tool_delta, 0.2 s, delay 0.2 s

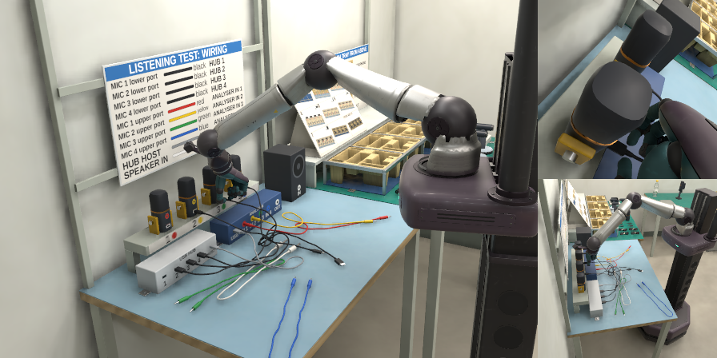R -151 628 1478, -14 99 -3, 56 10 82, 7, tips 18 31 107, 18 63 108, 7 44 71, -10 41 63, -21 39 58. Base. Camera 729, -2 35 94, 100 4 0

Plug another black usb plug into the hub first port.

R490497491500500499499t500500500i500499500m500500503r500500503l501500500 B500500500
